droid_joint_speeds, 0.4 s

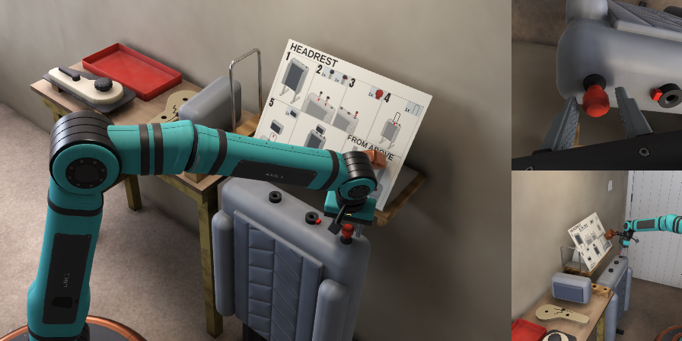R joints 19 11 100 14 62 -65, 755 -186 840, 19 15 -97, -65 76 -1, 44. Camera 27 -893 1864, 42 64 -65, 84 -54 1

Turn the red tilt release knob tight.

[-0.01, 0.19, -0.25, -0.08, 0.56, -1.97, 0.60]
